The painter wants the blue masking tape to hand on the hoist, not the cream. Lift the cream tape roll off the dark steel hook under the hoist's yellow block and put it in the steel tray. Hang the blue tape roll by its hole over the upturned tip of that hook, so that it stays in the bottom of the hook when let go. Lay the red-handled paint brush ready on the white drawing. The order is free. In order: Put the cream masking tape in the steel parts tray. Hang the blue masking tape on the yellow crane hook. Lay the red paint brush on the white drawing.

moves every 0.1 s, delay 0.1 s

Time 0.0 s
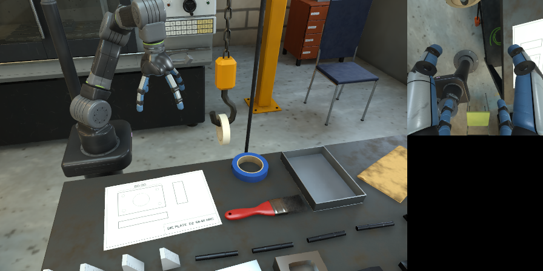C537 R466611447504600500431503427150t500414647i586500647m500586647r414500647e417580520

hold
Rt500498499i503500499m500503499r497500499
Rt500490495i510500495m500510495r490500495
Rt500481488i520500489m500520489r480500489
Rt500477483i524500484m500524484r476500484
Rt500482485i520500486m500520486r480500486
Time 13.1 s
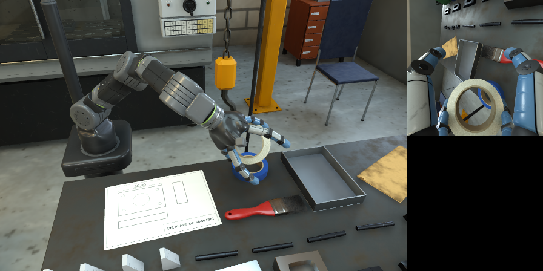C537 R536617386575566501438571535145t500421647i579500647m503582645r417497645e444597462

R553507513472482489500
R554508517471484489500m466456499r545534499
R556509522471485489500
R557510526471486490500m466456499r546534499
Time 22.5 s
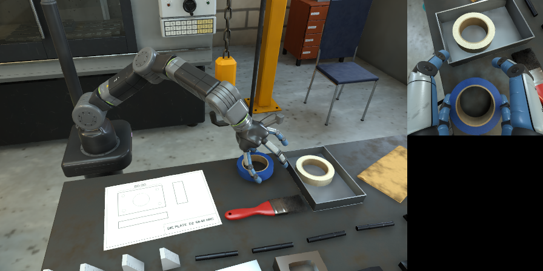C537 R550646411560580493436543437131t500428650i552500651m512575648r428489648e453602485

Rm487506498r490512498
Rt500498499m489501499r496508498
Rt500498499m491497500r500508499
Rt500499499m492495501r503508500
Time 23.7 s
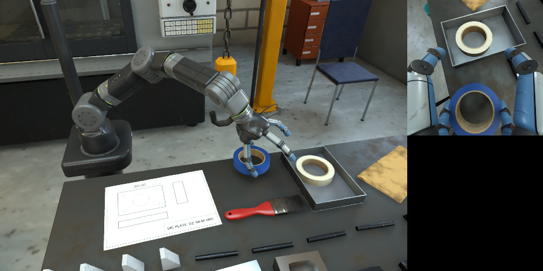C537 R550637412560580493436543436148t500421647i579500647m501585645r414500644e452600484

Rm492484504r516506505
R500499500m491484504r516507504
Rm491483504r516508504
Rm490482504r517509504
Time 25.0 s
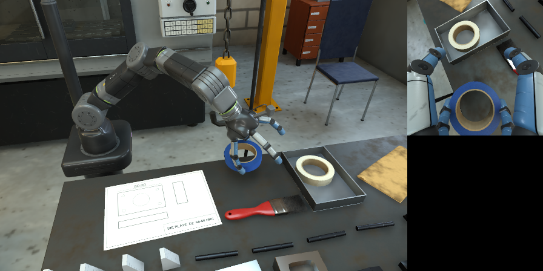C537 R540633407560580494426552457145t500421647i579500647m503583646r418498646e448595483

R454493483523526500500m484476504
R455494485523526500500r522514504
R458495490522526500500m483475504r522514504
R460495493522527501500r523515504
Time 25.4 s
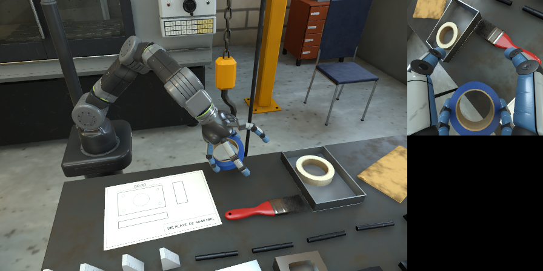C537 R523631400560580497420560497145t500421647i579500647m503583646r418498646e443590483

R462496498522526502500m482474504e491492505
R463496500522527502500m482473503r524516503
R466497505522526502500m481473503
R468497508522527502500m481472503r524517503
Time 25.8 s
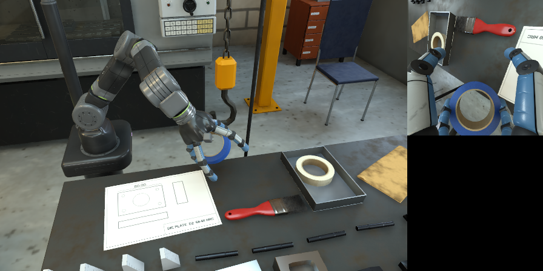C537 R509629399559581500425554539145t500421647i579500647m503583646r418498646e439587484

R470498512522527503500m480472503r524517503
R472499516522527503500m480471503r525518503
R474500519522527504500m479471503
R476500523522527504500m479470503r526519504e493496521
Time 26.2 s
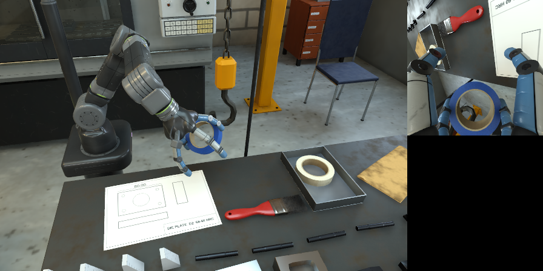C537 R498628403557582502444538573145t500421647i579500647m502582646r418498646e435583489

R478500527521527504500m478470503e495498525
R480501530521527505500m478469502r527520503
R482502534520527505500m477469502
R484503538520528506500m477468502r528520503
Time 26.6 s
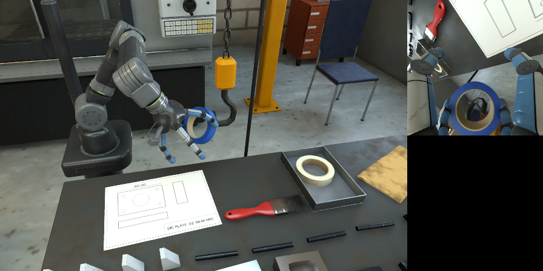C537 R490629412555583505471514595145t500421647i579500647m502582646r418498645e432582498

R486503543520528506500r529521503
R488504546520528506500m476468502
R490504548519528506500m475467501r530522503
R492505550519527506500
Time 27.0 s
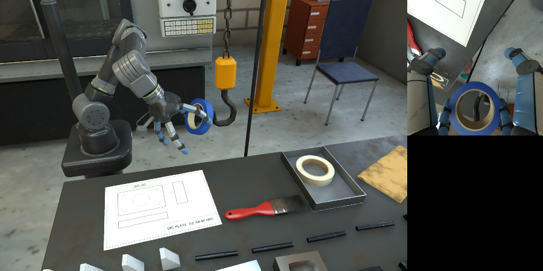C537 R485630427552585507505489599145t500421647i579500647m502582646r418498645e432585511

R494504547517525505500m475466501
R495504542515522505500m474466501r531523503
R496503532511516504500
R498502522508511503500m473465501r532524503
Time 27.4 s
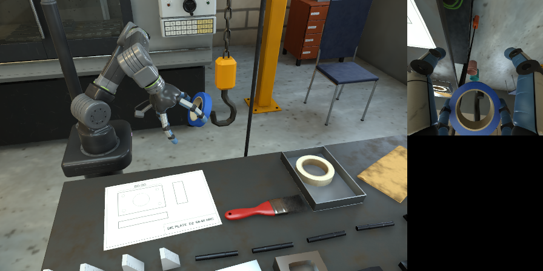C537 R483631444549587509537471588144t500421647i579500647m502582646r418498645e431592526

R499501513r533524503
R500500506502503501500r533525503
Rm472464500r534525503
R500500500
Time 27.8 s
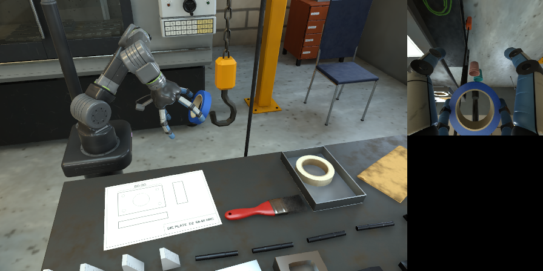C537 R482632450547587510546466582144t500421647i579500647m502582646r418498645e431595531

Rm471463500r535526503
Rr536526502
R500501500m470463500
R503503501m470462499r537527502
R507508502500500499500m469462499
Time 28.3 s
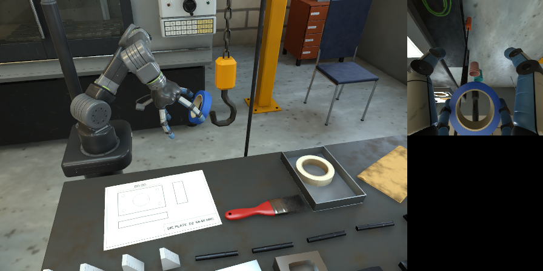C537 R482632450547588510547466581144t500421647i579500647m502582646r417498645e431595531

R514515504r538527502
R519522505500500498500m468461499
R524527506r539527502e508510504
R526529506501500497500m467460498r540528501e509510503
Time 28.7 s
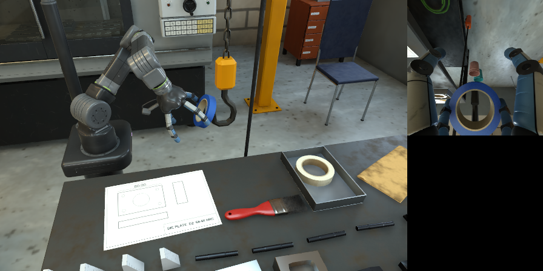C537 R487638451548587510546465582144t500421647i579500647m503581646r418499645e432596532

R525528506501500495500
R522526505502500492500r541528501
R519523504502500488500m467459498
R517522504503500485500
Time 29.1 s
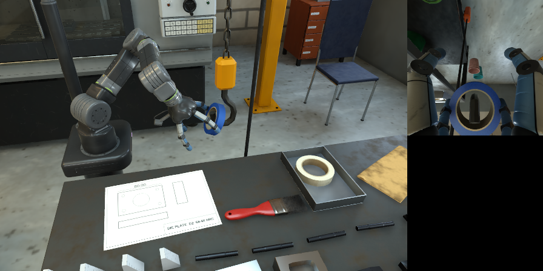C537 R495647453552585511544462581144t500421647i579500647m503581646r418499646e434599533

R516521504503500483500m467458498r542529500
R515521504504500483500
R515521503504500483500r543529500
R514521503504500483500m467457498r543530500
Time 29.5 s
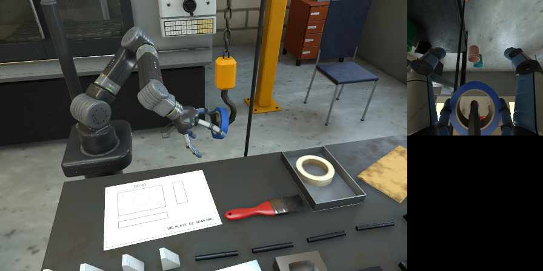C537 R503655454569571515534450579144t500421647i579500647m503581646r418499646e433597532

R511520502503501485500
R508518502502501487500r543530499e506499492
R505514501502501491500r543531499
R504511501501500494500r544531499
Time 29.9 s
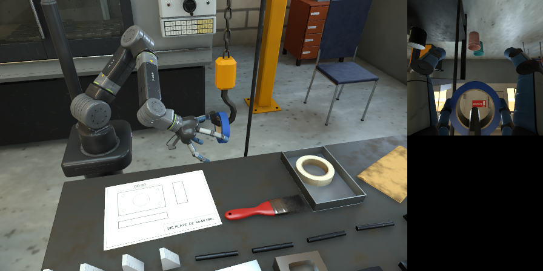C537 R507662455580557517525442577144t500421647i579500647m504581646r419498646e434595528

Rm466456498
hold
Rr544532499
Rm466455498r544532498
hold
Rt500495500i505500500m466459501r541533501
R499502500t500490498i510500498m465465502r533533502
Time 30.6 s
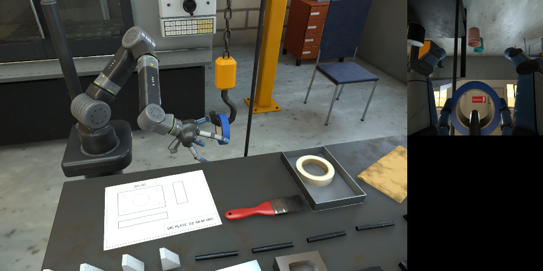C537 R508663455583554517523440577144t500421647i579500647m504581646r419499646e436596527

R499503500t500485495i514500495m465473502r525533502
R499504500t500483491i516500491m466482499r516531499
R498503500t500483488i518500488m468491496r507528497
R498503500t500484488i518500489m470499495r501525496
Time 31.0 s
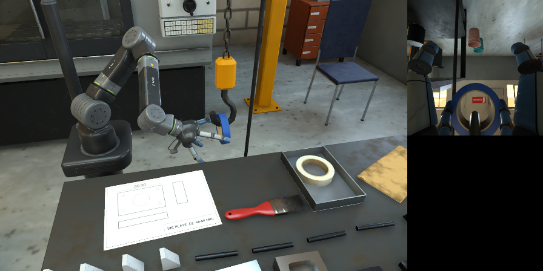C537 R508664455582554517523440577150t500406642i593500643m500587646r412505645e436596527

R499502500t500490492m475499495r502519497
R499503500m480498497r503513499
R499503499m486497499r505508501
R499503499m491496500r505505502
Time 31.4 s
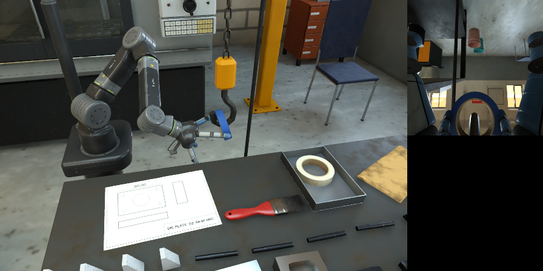C537 R507665455582554517523441577150t500390630i610500632m484602635r397516635e436596527

R499503500m495496501r505503503
R499503500m498496502r504501503
R498503500m500497502r503499502
Rm502498502r502498502
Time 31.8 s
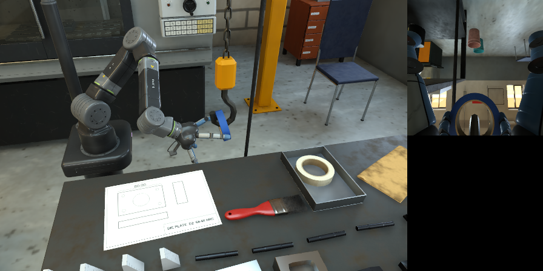C537 R507666455582554517523441577150t500390630i611500631m482605633r395515634e436596526

R499502500m504500501r500497500
Rm505501500r498496499
Rm505503499r497495498
Rm509505498r495492497
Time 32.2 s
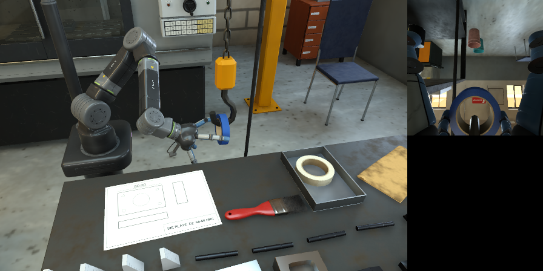C537 R507667455582554517523441577150t500390630i611500631m485604634r396512635e437596526

Rm509505497r495492497
Rm508503498r496493498
Rm506502499
hold
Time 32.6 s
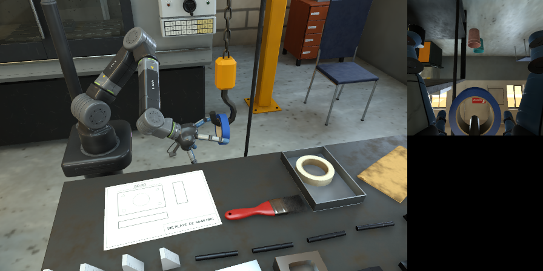C537 R507667455583554517523441577150t500390630i611500631m496609632r390502632e437596526

R499499500
R495497499
R489493498
R480487495
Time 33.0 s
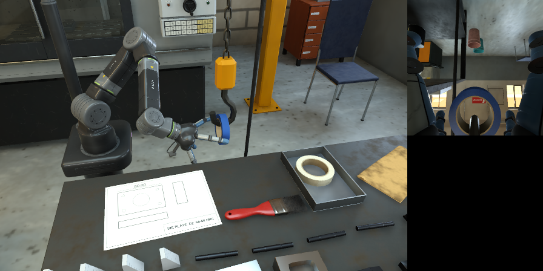C537 R506667455583554517523441577150t500390630i611500631m500611631r389500631e437596526

R472479493e490492502
R466467492e486492505
R465456492e485493508
R470446492500499500500e485494508
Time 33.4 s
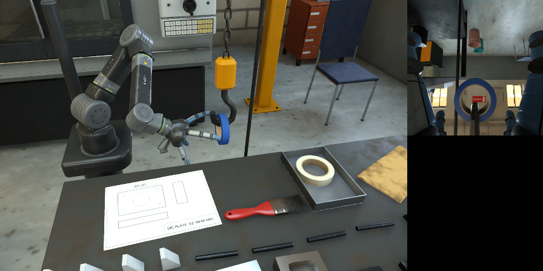C537 R497660453583554517523441577150t500390630i611500631m500611632r389500632e433594527

R479442491497497501500
R494443485489492503500
R506449478481487505500
R518459473475483506500
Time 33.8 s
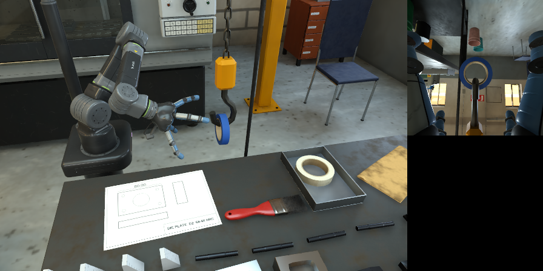C537 R489641450581556517521444580150t500390630i611500631m500611632r389500632e429592529

R524468471472481506500t500506505i497500501m500498501r503500501
R527474470471480506500t500512509i491500505m500492504r509500505
R528478470471479505500t500514510i489500507m500489506r511500507
R528480470472478504500t500513509i489500508m500489507r512500508e518500469
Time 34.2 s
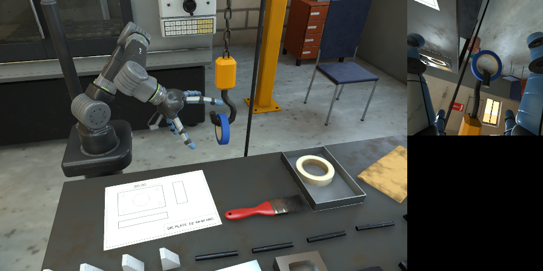C537 R496628440573567514505474597150t500395635i607500633m500608633r393500633e433590521

R529482469473477504500t500511507i489500507m500489507r511500507
R529484469474476504500t500510506i487500508m500488508r513500508
R529487469475476503500t500508503i486500506m500488507r512500506
R529489469476475502500t500506502i488500504m500489505r511500504
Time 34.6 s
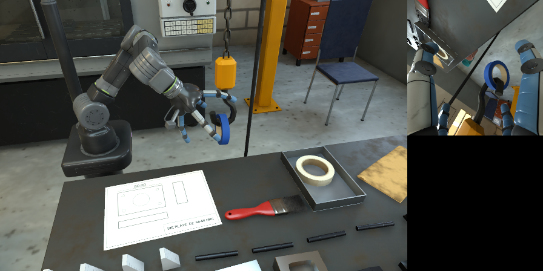C537 R506622428565576510477507597150t500411645i594500642m500594642r407500642e439590509

R529492468476474501500t500505501i489500502m500489503r511500502
R529495468476473500500i489500501m500490501r511500501
R529497468476473499500t500504500i487500500m500488500r513500500
R529499468477473498500t500505500i488500500m500488500r512500500e515515463
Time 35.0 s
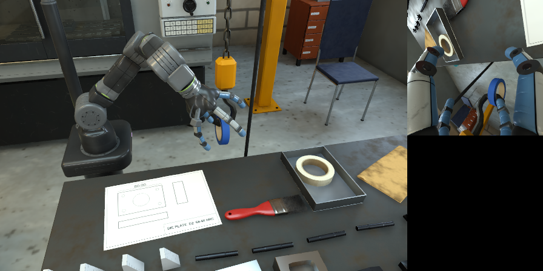C537 R516619417560580507448532579146t500418647i579500647m500580647r421500647e445592495

R529502468477474498500t500509500i488500500m500488500r512500500
R529506468477474497500t500509500i488500500m500488500r512500500
R529508468477473496500t500509499i495500500m500489500r505500500
R529510468477473495500t500508499i495500500m500495500r505500500
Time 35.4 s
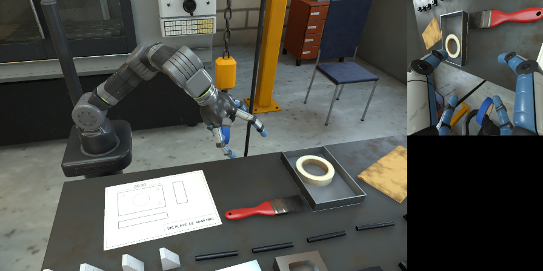C537 R526619406559581503427551546122t500427647i564500647m500566647r436500647e449597481

R529512468476474494500t500509500i497500500m500496500r503500500
R528515469476474493500t500507500i499500500m500499500r501500500
R528517469475475493500t500503501i491500500m500490500r509500500
R528520468475476492500t500501500i499500500m500499500r501500500
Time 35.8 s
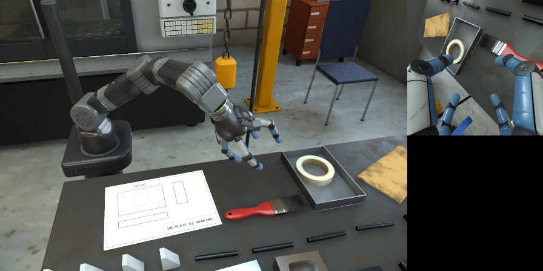C537 R536623394563578500422563504105t500438647i559500646m500559647r441500647e451603468

R528522469475476491500i498500500m500498500r502500500
R527524469475477491500t500503500i503500500m500503500r498500500
R525524471475479491500t500503500
R522522475478482491500
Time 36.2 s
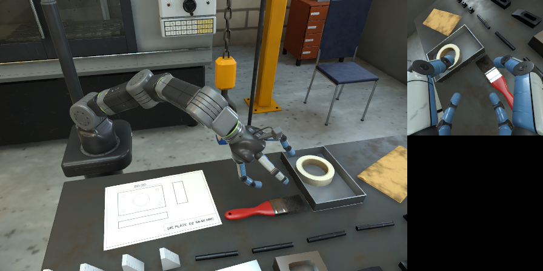C537 R545630384569572498431564467101t500439647i556500647m500556647r444500647e452611457

R518519480482485492500
R513513485487489494500
R508509491492493496500
R504503495496497498500
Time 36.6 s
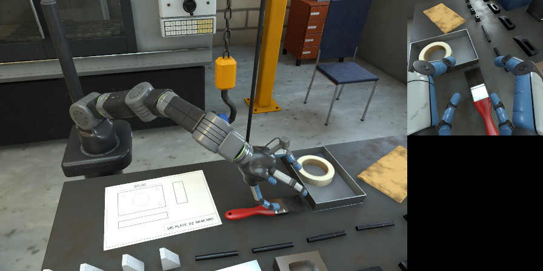C537 R553638375576564496449557436100t500442647i558500647m500558647r443500647e452618449

hold
hold
hold
R500505500
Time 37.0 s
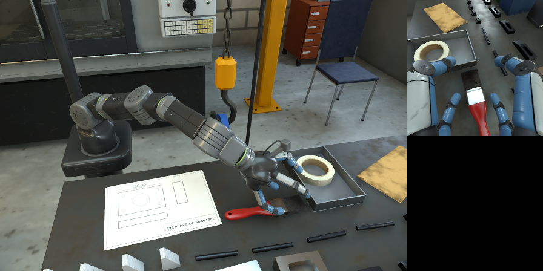C537 R554638374578563496452555432100t500442647i558500647m500558647r443500647e451619448

R500510500
R500519500
R500524500499500500500
R500524500
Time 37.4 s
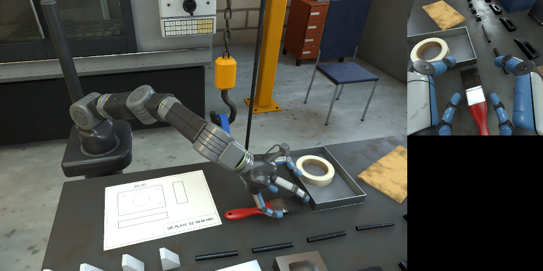C537 R554643374578563496451555432100t500442647i558500647m500558647r443500647e452620449

R500518500t500503500i497500500m500497500r503500500
R500511500t500508500i491500500m500492500r508500500
R500507500t500512500i488500500m500488500r512500500
R500506500t500512500i488500500m499488500r512501500
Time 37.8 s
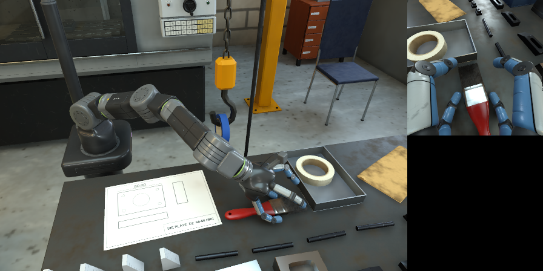C537 R554648374578563495452555432093t500445647i555500647m501554647r446499646e455621452

R500505500t500512500i488500500m499488500r512501500
R500504500i492500500m499499500r500501500
R500504500t500502499i496500499m498495499r505502499
R499503500t500505498i490500497m497487497r513502497
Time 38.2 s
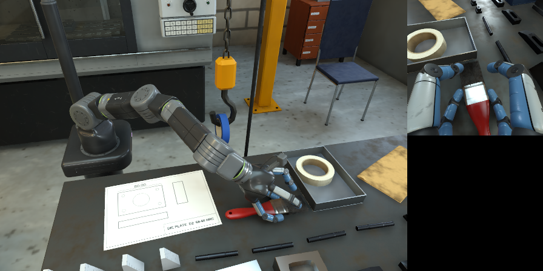C537 R554650374578563495452555432068t500460647i541500647m503544647r457497647e455621453

R498503500t500510496i483500494m497478494r522503494
R497501500t500511497i483500495m496478494r522504494
R496499500i489500497
R496499500i496500499
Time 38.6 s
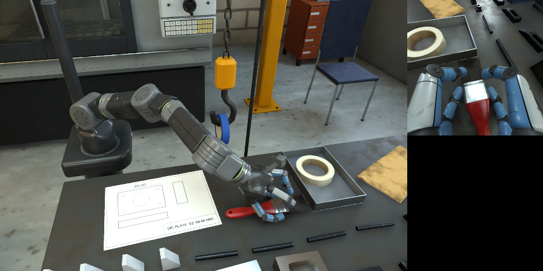C537 R553650374578563495451555432051t500470643i525500641m508537645r464492645e455621454

R496500500t500499500i501500501m492486496r514509496
Rt500493504i513500506m492500502r500508502
Rm491500502r499510502
Rm490499502r500510502
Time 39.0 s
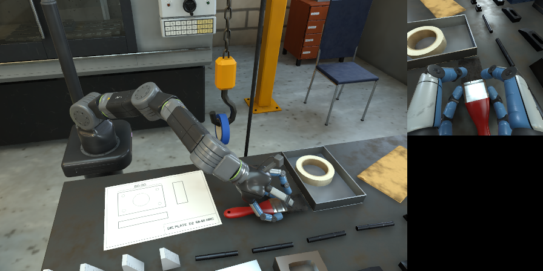C537 R552650374578563495452555432055t500467645i529500645m507539646r462493646e455620455

Rr504510500
Rm492494500
Ri501500500m491493499r507509499
Rm490492499r508510499
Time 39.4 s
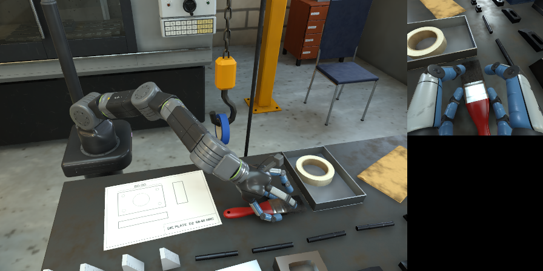C537 R552650374578563495452555432061t500464647i535500647m504541648r459496648e455620455

R499501500m490491498r509511498
R499497500m489490498
R499491500m489489497r510512497
R499480499m488488497r512512497
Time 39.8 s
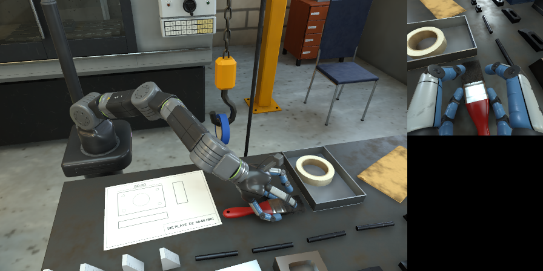C537 R552650374578563495452555432062t500464647i536500647m503542648r458497648e455620455

R499471499m489486496r514512496
R499472499501501501500m489484495r515512495
R500478500m489483495r516513495
R500488500m489482494r517513494
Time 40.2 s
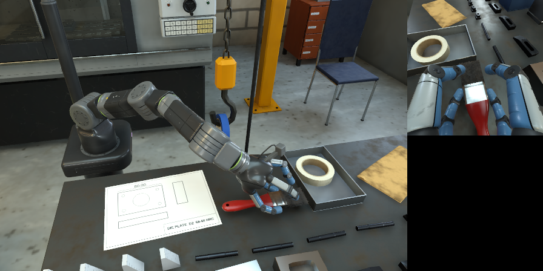C537 R551641374577563495451555432062t500464647i536500647m502542648r458498648e453618452

Rm488481494r519513494
Rm488480494r520514494
R500499500m488479493r521514493
Rm487478493r522515493
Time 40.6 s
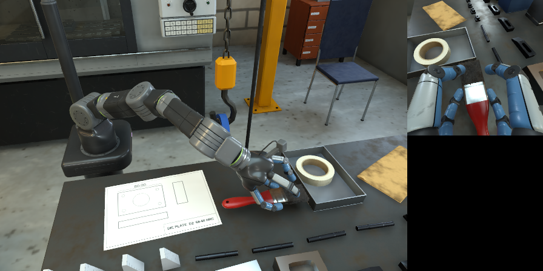C537 R551639374577564495450555433062t500464647i536500647m502542648r458498647e452618451

R499499500m487477492r523515492
R497497500m487476492
R493493501500500501500m487475491r525516491
R485487501500499503500m486474491
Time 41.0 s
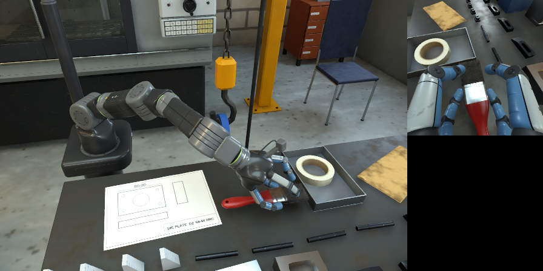C537 R551638374577563495450555433061t500464647i536500647m502542647r458497647e452617451

R475483502500499504500r526517491
R462481503500498506500m485473490r527517490
R451483504500498507500m485472490r528517490e497478520
R443488504500497507500m484471490r529518489
